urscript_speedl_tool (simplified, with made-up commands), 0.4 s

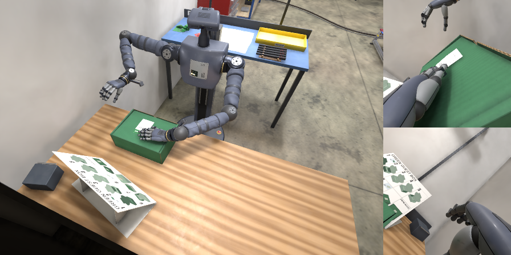R -458 754 842, -45 61 -65, -13 -77 -63, 85, tips 15 -3 125, 21 97 126, 4 97 126, -12 97 121, -28 96 107. L -181 895 650, -29 95 8, 89 30 -33, 31, tips 56 -104 74, 27 -143 97, 4 -155 100, -18 -145 97, -40 -123 85. Base. Camera 962, 2 76 65, 100 -2 0

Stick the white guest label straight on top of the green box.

right: speedl(in_tool([0.002, 0.002, 0.004, 0.00, 0.00, 0.00]), a=5)
right: rq_move(30)
right: set_thumb([0.000, 0.000, 0.000])
right: set_index([0.000, 0.000, 0.000])
right: set_middle([0.000, 0.000, 0.000])
right: set_ring([0.000, 0.000, 0.000])
right: set_little([0.000, 0.000, 0.000])
left: speedl(in_tool([0.000, 0.000, 0.000, 0.00, 0.00, 0.00]), a=5)
left: rq_move(215)
left: set_thumb([0.000, 0.000, 0.000])
left: set_index([0.000, 0.000, 0.000])
left: set_middle([-0.002, 0.003, 0.001])
left: set_ring([0.000, 0.005, 0.002])
left: set_little([0.000, 0.000, 0.000])
set_base([0.000, 0.000, 0.000])
